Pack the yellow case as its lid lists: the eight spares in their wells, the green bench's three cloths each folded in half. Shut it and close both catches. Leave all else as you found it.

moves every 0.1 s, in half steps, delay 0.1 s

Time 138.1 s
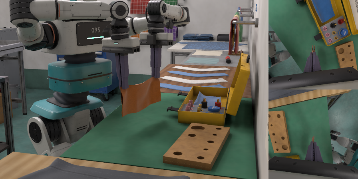C514 R489579569507600503420504559002e413512546 L521579611499600492580496441002e552523684

R525482571502514499500 L544482560502514499500
R523484565499510498500e535474522 L541484552502510499500
R516488552499508498500e528476520 L531488542502508499500
R512492535502506499500 L521490530499506498500
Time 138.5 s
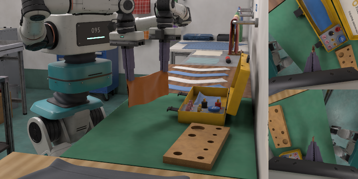C514 R494576583508600501425505566002e421507550 L529576623499600492575496434002e554524697

R506496516 L510496515
hold
R500500500 L502500499503500500500
hold
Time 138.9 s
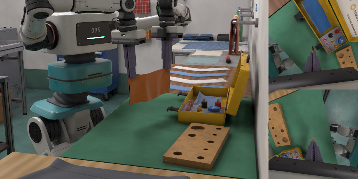C514 R495575585508600502426505567002e422507551 L531575625499600492574495433002e555524699

L500500500
hold
hold
hold
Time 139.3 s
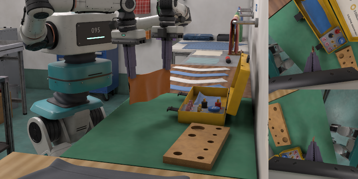C514 R495575585508600502426505567002e422507551 L531575625499600493574496433002e555524699

hold
B500500503
B500500512
B500500527
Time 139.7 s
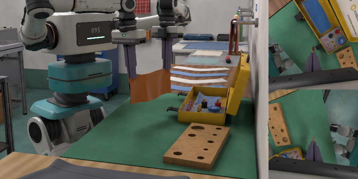C514 R496575586508600502425505566002e424507551 L531575626499600493575496434002e554524701

R501500502 L501500502 B500500542
L503500503 B500500555
R501500502 B500500563
L500500503 B500500568
